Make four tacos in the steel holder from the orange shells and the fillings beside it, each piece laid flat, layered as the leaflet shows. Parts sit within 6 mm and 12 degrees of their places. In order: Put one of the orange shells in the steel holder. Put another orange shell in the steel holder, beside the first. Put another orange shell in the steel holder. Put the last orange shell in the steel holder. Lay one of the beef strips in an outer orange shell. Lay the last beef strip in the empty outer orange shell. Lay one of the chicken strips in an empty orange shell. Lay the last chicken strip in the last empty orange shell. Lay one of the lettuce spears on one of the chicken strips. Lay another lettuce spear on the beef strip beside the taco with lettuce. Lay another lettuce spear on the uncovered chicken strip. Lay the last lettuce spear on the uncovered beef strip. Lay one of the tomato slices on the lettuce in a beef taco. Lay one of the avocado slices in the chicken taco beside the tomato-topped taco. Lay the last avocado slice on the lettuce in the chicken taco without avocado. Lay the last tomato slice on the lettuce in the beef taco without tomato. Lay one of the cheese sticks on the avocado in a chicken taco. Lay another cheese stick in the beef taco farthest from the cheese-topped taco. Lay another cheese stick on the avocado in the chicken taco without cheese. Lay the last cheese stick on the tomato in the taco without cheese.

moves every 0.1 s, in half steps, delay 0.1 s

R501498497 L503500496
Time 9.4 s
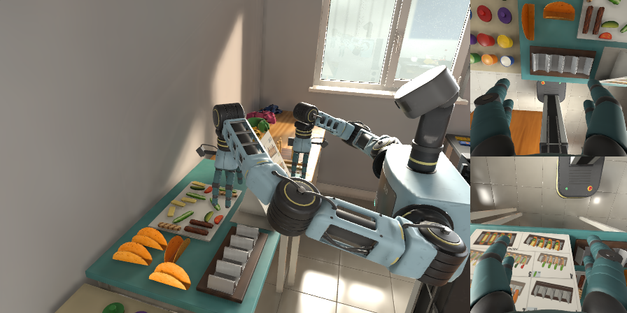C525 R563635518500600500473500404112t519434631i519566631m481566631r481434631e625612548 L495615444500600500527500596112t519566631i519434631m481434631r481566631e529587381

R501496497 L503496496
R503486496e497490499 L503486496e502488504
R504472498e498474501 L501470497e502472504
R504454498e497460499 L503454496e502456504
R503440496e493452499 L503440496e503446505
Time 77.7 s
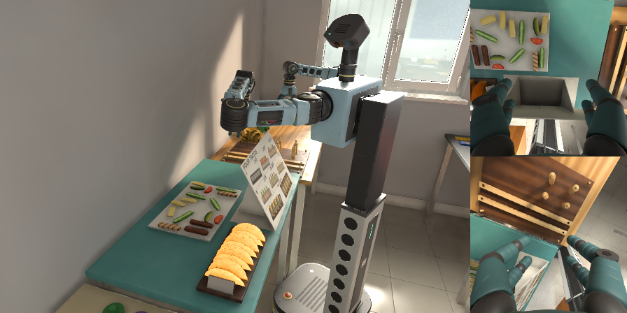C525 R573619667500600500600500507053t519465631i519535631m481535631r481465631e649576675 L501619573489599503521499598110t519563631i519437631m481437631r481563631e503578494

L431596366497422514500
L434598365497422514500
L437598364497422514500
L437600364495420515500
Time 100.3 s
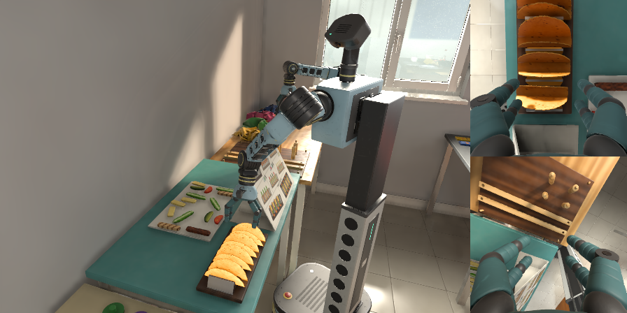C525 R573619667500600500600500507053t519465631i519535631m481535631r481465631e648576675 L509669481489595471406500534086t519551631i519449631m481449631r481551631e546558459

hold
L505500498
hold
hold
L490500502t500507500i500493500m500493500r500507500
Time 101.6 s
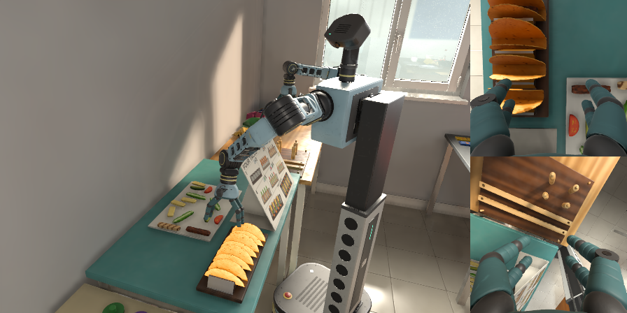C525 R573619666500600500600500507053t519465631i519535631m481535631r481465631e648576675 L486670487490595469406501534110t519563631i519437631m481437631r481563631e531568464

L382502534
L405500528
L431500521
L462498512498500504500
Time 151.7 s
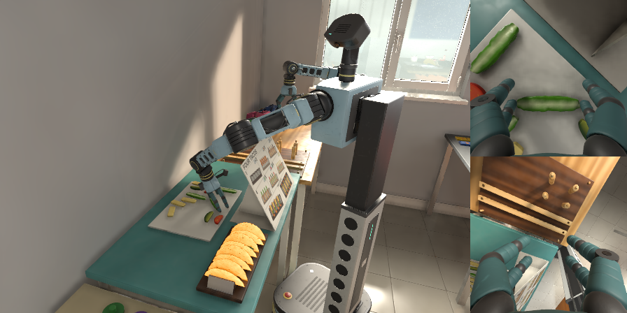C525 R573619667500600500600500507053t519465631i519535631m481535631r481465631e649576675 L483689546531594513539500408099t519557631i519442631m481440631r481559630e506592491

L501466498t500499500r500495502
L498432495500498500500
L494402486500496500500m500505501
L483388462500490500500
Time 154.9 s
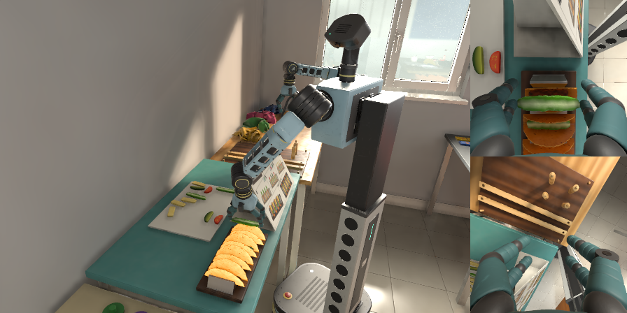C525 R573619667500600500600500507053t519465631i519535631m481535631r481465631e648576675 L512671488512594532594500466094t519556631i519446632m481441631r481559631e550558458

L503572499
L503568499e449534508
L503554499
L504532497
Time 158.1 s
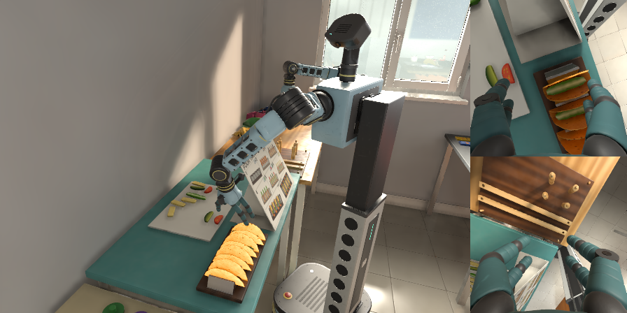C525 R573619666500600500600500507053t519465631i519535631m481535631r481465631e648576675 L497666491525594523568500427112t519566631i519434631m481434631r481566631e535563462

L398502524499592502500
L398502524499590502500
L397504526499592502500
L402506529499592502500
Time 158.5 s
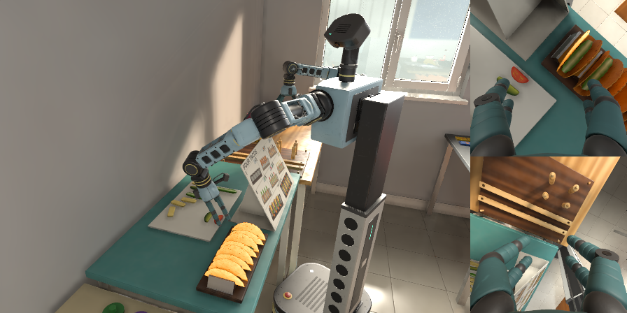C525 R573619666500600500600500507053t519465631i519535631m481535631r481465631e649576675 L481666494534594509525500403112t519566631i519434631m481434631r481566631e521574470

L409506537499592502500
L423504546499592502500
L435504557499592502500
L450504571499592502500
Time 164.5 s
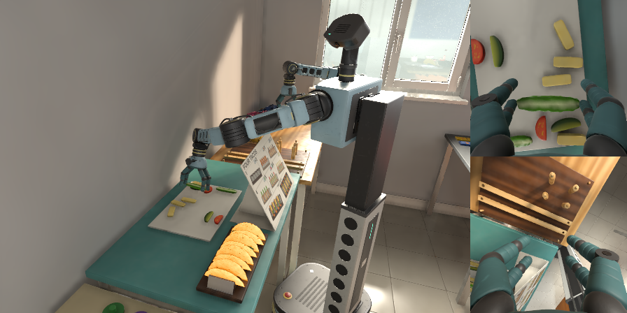C525 R573619667500600499600500507053t519465631i519535631m481535631r481465631e649576675 L458671551485594470410499544092t519555632i519447632m481440631r481559631e502592502

L555472366498494499500
L557488361
L558498359499494497500
L558502359
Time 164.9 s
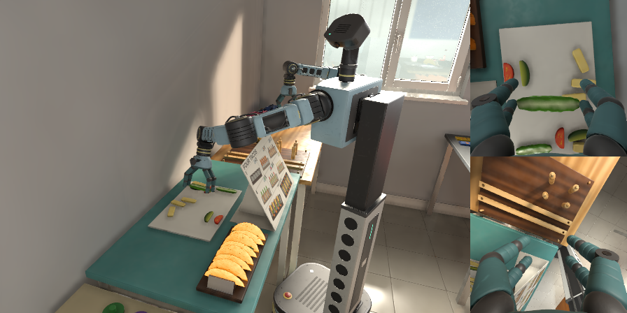C525 R573619666500600500600500507053t519465631i519535631m481535631r481465631e649576675 L465666531485594470409499542092t519555632i519447632m481440631r481559630e510585483

L558504359499496497500
L558504359498496499500e572446420
L558502359498494499500
L558502359
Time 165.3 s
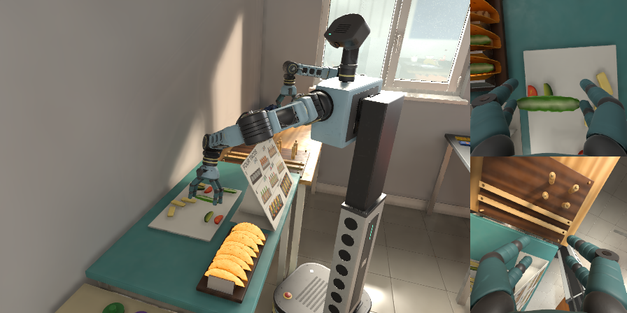C525 R573619666500600500600500507053t519465631i519535631m481535631r481465631e649576675 L474667509486594469409499541092t519555632i519447632m481440631r481559630e521576470

L558504359501494498500
L558504359
L558504359500496500500e583448461
L557502361498496499500e579454468
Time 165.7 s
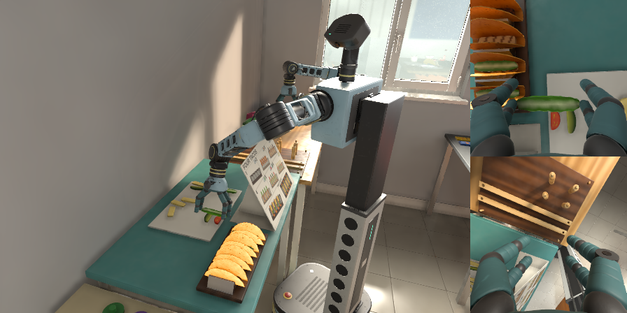C525 R573619666500600500600500507053t519465631i519535631m481535631r481465631e648576675 L482668487487594469408500538092t519555632i519447632m481440631r481559630e534566462

L557502361498494499500
L557502361
L556502363500496500500
L554502373500496500500
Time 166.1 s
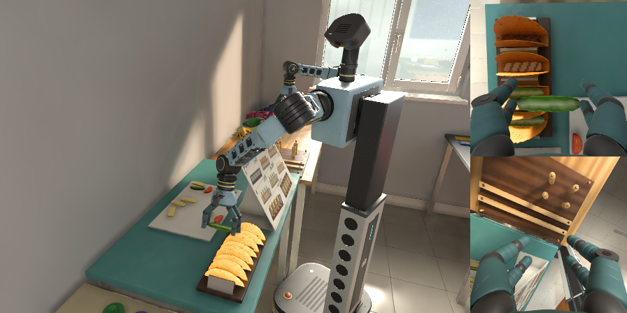C525 R573619666500600500600500507053t519465631i519535631m481535631r481465631e648576675 L491668466488594468407500536092t519555632i519447632m481440631r481559630e545560459

L544500397
L533500422
L521500455e517496497
hold
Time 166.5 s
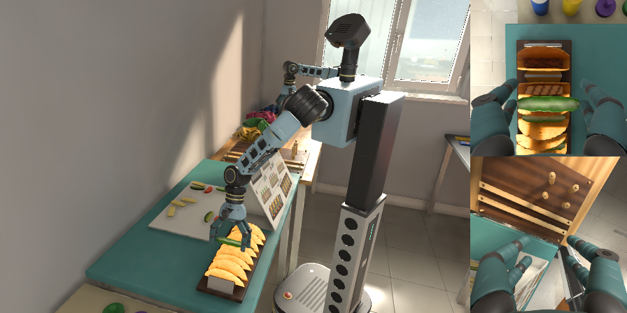C525 R573619666500600500600500507053t519465631i519535631m481535631r481465631e648576675 L497669450488594468406500535092t519555632i519447632m481440631r481559630e550556458

hold
hold
hold
L502516501
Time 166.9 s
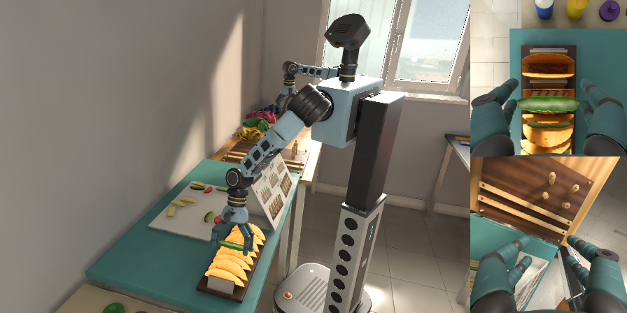C525 R573619666500600500600500507053t519465631i519535631m481535631r481465631e648576675 L498669448489594468406500534092t519555632i519447632m481440631r481559630e551557458

L500534500
L500558500
L503570499
L503568499
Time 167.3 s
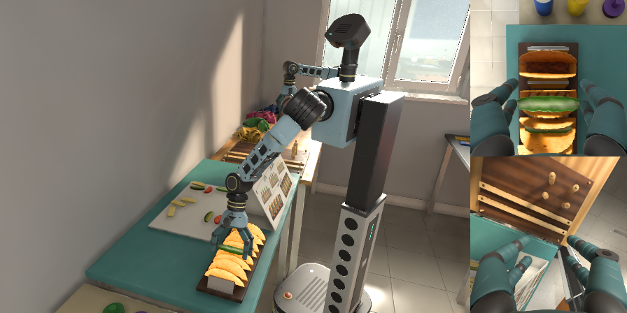C525 R573619666500600500600500507053t519465631i519535631m481535631r481465631e648576675 L497676448489594468406500534092t519555632i519447632m481440631r481559630e546561458

L503554499
L503532499
hold
L504504502
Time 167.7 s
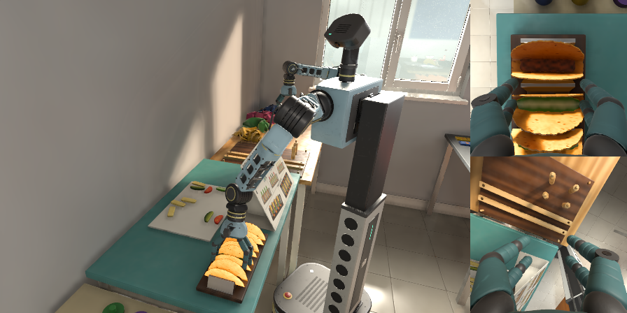C525 R573619666500600500600500507053t519465631i519535631m481535631r481465631e648576675 L497683448489594468406500534092t519555632i519447632m481440631r481559630e542565459

hold
hold
hold
hold
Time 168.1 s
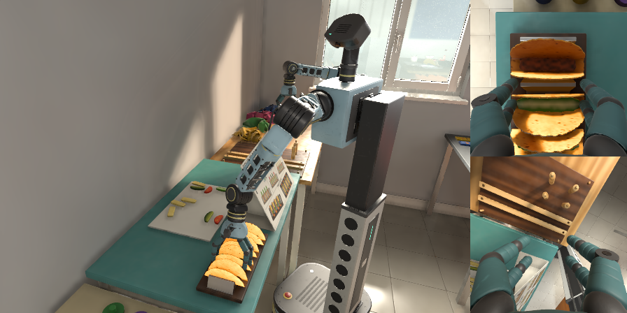C525 R573619666500600500600500507053t519465631i519535631m481535631r481465631e648576675 L498683448489594468406500534092t519555632i519447632m481440631r481559630e541565459

hold
Lt500501500i500499500m500504501r500496501
Lt500506500i500494500m500500501r500501501
Lt500510500i500489500m500495501r500506501
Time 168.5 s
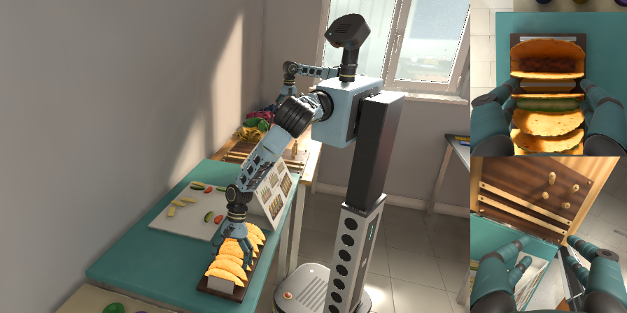C525 R573619666500600500600500507053t519465631i519535631m481535631r481465631e648576675 L498683448489594468406500534095t519557632i519445632m481440631r481560631e541565459

Lt500509499i500489499m500494500r500507500
Lr500505500
hold
L503488499t500501500
L503474499i500499500
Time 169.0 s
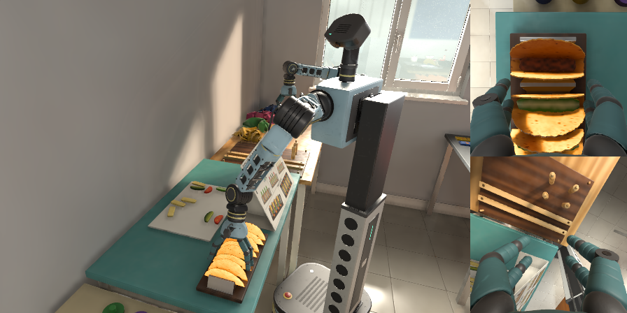C525 R573619666500600500600500507053t519465631i519535631m481535631r481465631e648576675 L498683448489594468406500534112t519566631i519435631m481434631r481566631e541565459

L501440503e539470493
L499404506
L486396536
L466414579
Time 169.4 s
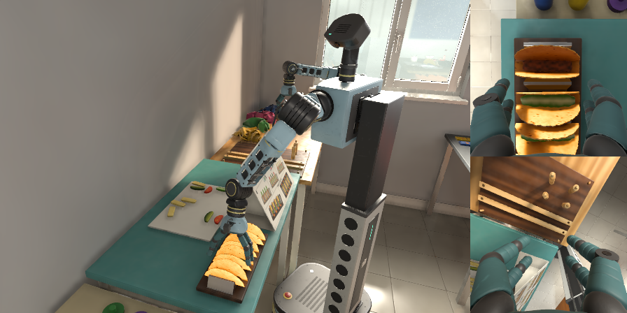C525 R573619666500600500600500507053t519465631i519535631m481535631r481465631e648576675 L497674448488594468406500534112t519566631i519434631m481434631r481566631e548559458

L444450622
L431478649
L425498661e415556517
L425504666
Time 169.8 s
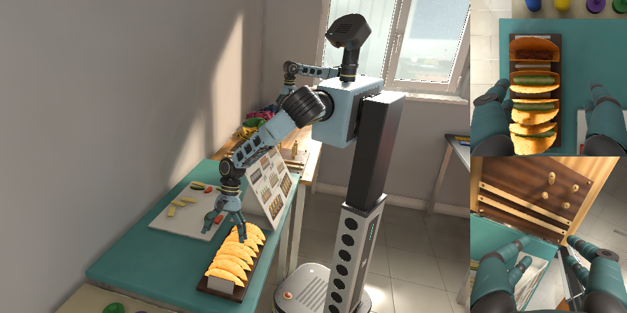C525 R573619667500600500600500507053t519465631i519535631m481535631r481465631e648576675 L489666466489594468406500534112t519566631i519434631m481434631r481566631e541561460

L433506668
L444504671
L462506676
L478506680
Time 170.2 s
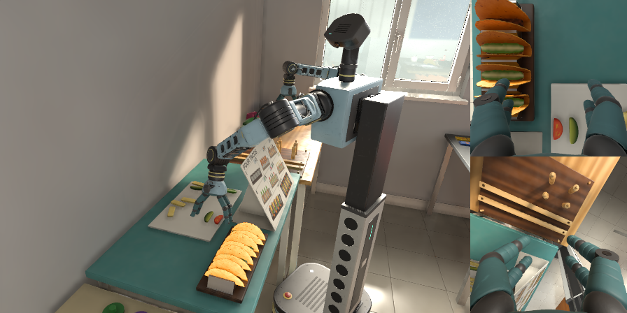C525 R573619666500600500600500507053t519465631i519535631m481535631r481465631e648576675 L478667492489594468406501534112t519566631i519434631m481434631r481566631e526572466

L499506682
L518506680
L534506679
L545506676
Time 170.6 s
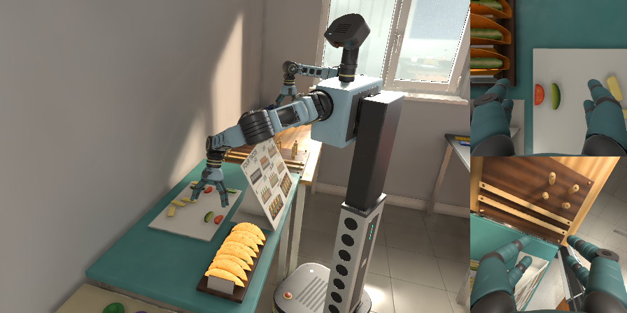C525 R573619667500600500600500507053t519465631i519535631m481535631r481465631e648576675 L477668520489594468406501534112t519566631i519434631m481434631r481566631e513582479

L550506676
L552506675e444558628
L551506669
L548504661
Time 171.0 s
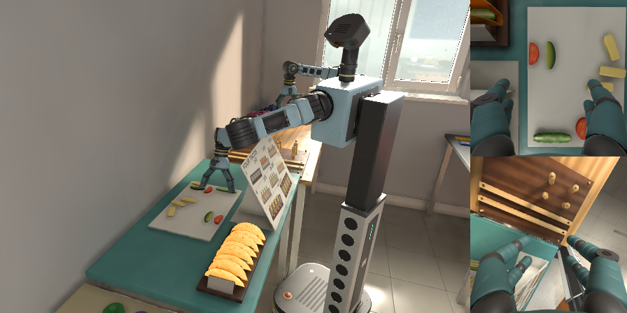C525 R573619667500600500600500507053t519465631i519535631m481535631r481465631e649576675 L484670547489594468406501534112t519566631i519434631m481434631r481566631e503592497

L541504635
L533502602
L522500563
L513500531502500501500
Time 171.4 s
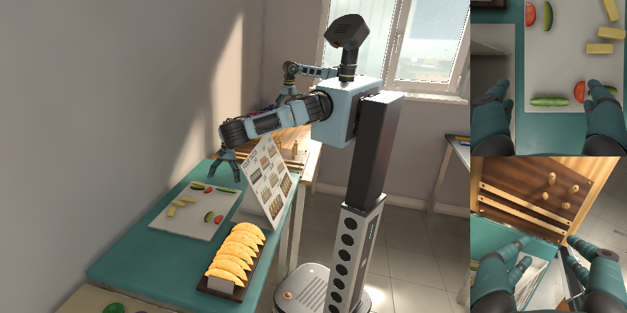C525 R573619667500600500600500507053t519465631i519535631m481535631r481465631e649576675 L490670568489594467406501534112t519566631i519434631m481434631r481566631e501597513

hold
hold
hold
hold
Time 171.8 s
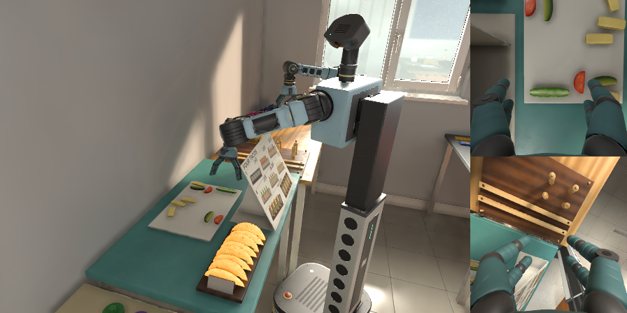C525 R573619667500600500600500507053t519465631i519535631m481535631r481465631e649576675 L491671571488594468406500534112t519566631i519434631m481434631r481566631e501598515

hold
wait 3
L499512497
L499528497
L500552496
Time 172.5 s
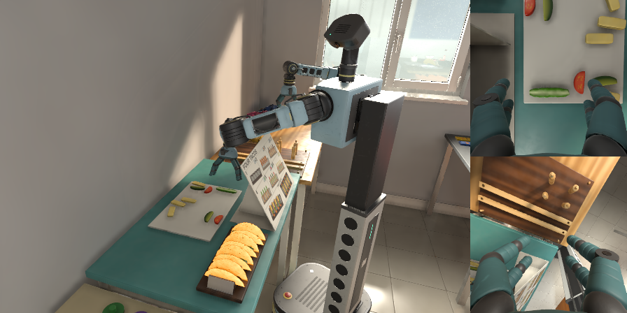C525 R573619667500600500600500507053t519465631i519535631m481535631r481465631e649576675 L491672571488594468406500534112t519566631i519434631m481434631r481566631e501598515

L502572496
L502580496
L501576498
L503562499
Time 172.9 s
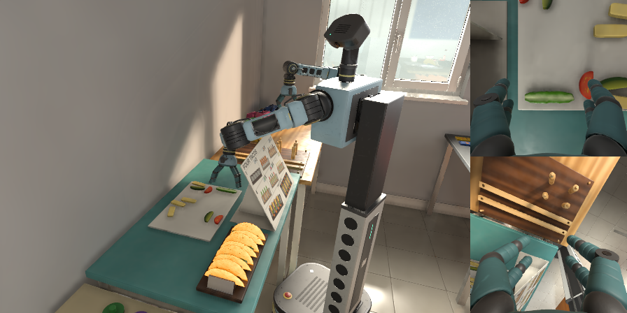C525 R573619667500600500600500507053t519465631i519535631m481535631r481465631e649576675 L491683570489594467406501534112t519566631i519434631m481434631r481566631e502603518

L503544499
L503526499
hold
hold
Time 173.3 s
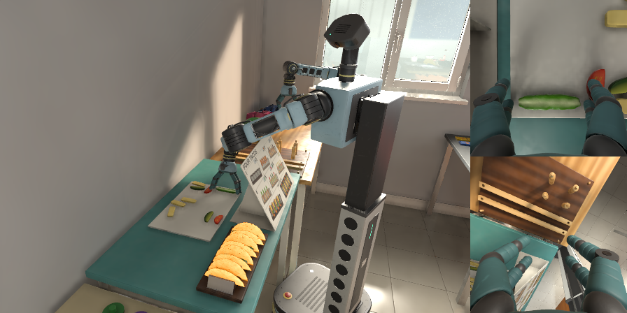C525 R573619667500600500600500507053t519465631i519535631m481535631r481465631e649576675 L491689570489594468406500534112t519566631i519434631m481434631r481566631e503605519

hold
Lt500495500i500506500m500505500r500495500
hold
Lt500495500i500505500m500506500r500494500
Li500501500m500503501r500496501
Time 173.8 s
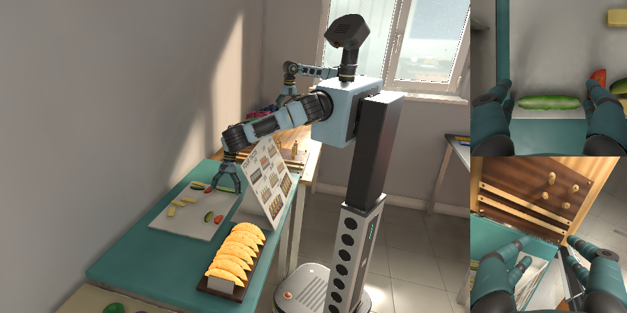C525 R573619667500600500600500507053t519465631i519535631m481535631r481465631e649576675 L491689570488594468406500534105t519561631i519440631m481438631r481563630e503605519

Lt500497501i500504501m500505502r500495502
Li500504501r500495502
Lm500505501
Lt500499500r500495501
hold
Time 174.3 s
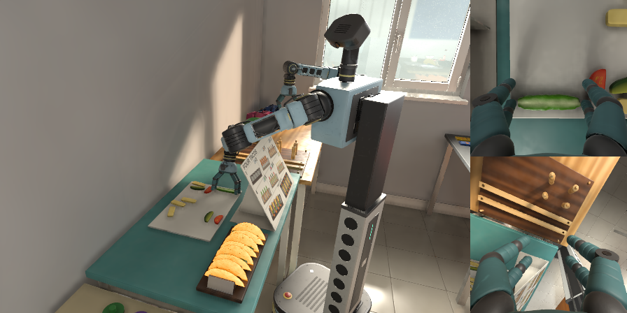C525 R573619667500600500600500507053t519465631i519535631m481535631r481465631e649576675 L491689570488594468406500534098t519558632i519443632m481439631r481561631e503605519

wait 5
L501486498
L499466497
L497430492i500501500r500496501
L496400482
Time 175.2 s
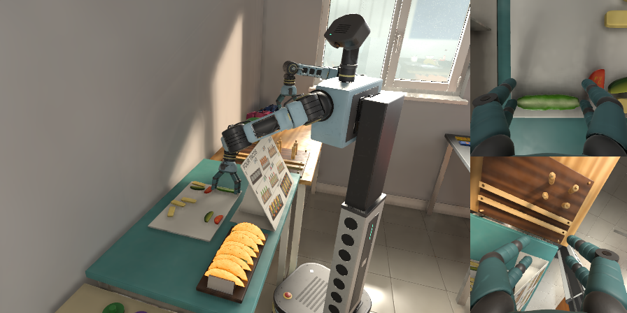C525 R573619667500600500600500507053t519465631i519535631m481535631r481465631e649576675 L491687570488594468406500534098t519557632i519444632m481440631r481560631e502603517

L490386457
L483390428r500497501
L474416397
L467446375
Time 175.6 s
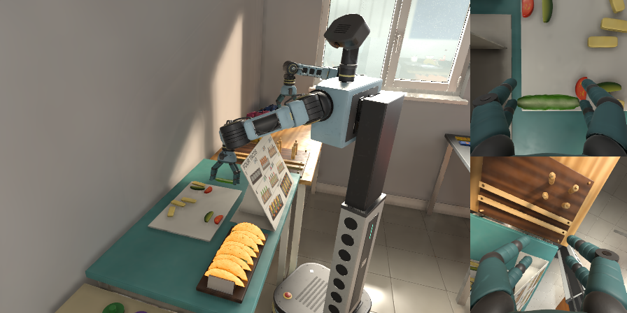C525 R573619667500600499600500507053t519465631i519535631m481535631r481465631e649576675 L489670564488594469406499535097t519558632i519444632m481440631r481560631e502595506

L464472360
L462490355
L463498353
L463502353
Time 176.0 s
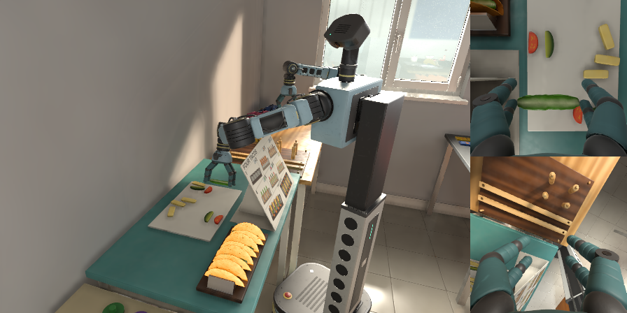C525 R573619666500600500600500507053t519465631i519535631m481535631r481465631e649576675 L483666543488594469406500534097t519558632i519444632m481440631r481560631e507588488

L464502351
L466502350
L473502350
L482502350
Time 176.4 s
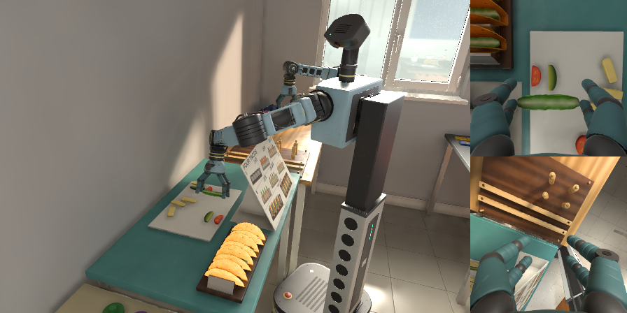C525 R573619666500600500600500507053t519465631i519535631m481535631r481465631e649576675 L477667520489594468406500534097t519558632i519444632m481440631r481560631e516580475

L491500350e563452442
L503500349e567454447
L514500350
L524502351
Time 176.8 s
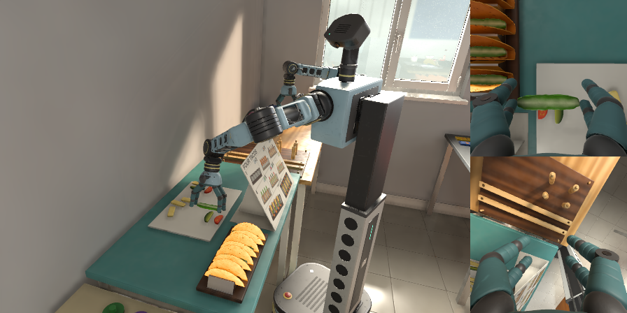C525 R573619666500600500600500507053t519465631i519535631m481535631r481465631e648576675 L475667497489594468406500534097t519558632i519444632m481440631r481560631e526572466

L535502352
L541502353
L543502354e564456476
L545500355e559464481
